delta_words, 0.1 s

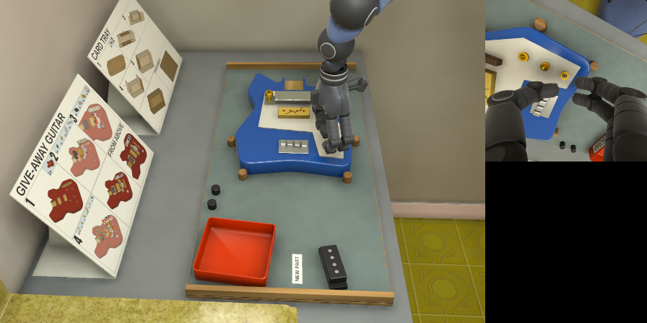R 171 816 969, 0 100 -1, 26 -1 -96, 22, tips 0 -23 158, 15 22 160, -15 21 160. Base. Camera 911, -3 67 74, 100 5 0

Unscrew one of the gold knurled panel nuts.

R right 4 down 2 away 2 cw 1 open 1t500500500i500500500m500499500
